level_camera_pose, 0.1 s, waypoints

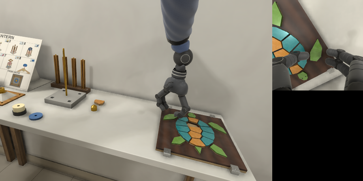R 203 366 636, 0 100 0, -64 0 77, 47, tips 0 -35 158, 15 34 160, -15 34 160. Base. Camera 409, 5 39 92, 99 -11 0
R551592409500600500436500577047t500500500i500500500m500500500 B500500500

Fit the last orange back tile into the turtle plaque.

R539587412501600500411501546048t500499500i500501500m500501500
